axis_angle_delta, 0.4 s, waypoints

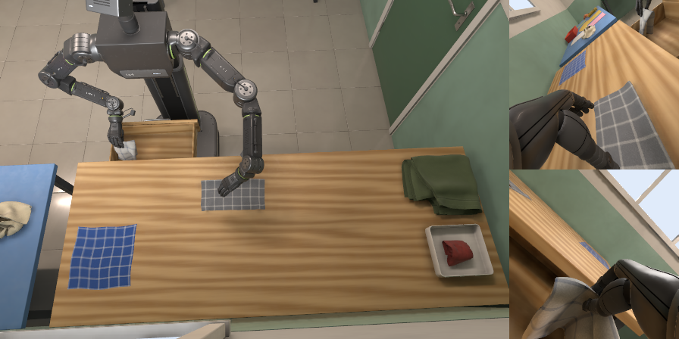R 316 -183 787, 47 0 -88, 88 0 47, 0, tips 12 30 106, 16 43 106, 3 41 106, -11 39 103, -23 40 92. L 588 351 888, 0 0 -100, -34 94 0, 81, tips 12 10 103, 18 -89 104, 3 -90 105, -11 -91 102, -23 -85 87. Base. Camera 1063 432 2217, -38 2 -92, 5 100 0

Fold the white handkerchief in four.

right position: 2.8 -0.1 0.2; rotation: -0.01 -1.00 0.00 13.5; thumb: 0.2 2.1 -0.8; index: 0.0 -1.1 -0.4; middle: 0.1 -0.6 -0.3; ring: 0.0 0.0 0.0; little: 0.0 0.0 0.0
left position: 0.0 0.0 0.0; thumb: 0.0 0.0 0.0; index: 0.0 -0.1 0.0; middle: 0.0 0.0 0.0; ring: 0.0 0.0 0.0; little: 0.0 -0.2 -0.2
base: 0.0 0.0 0.0
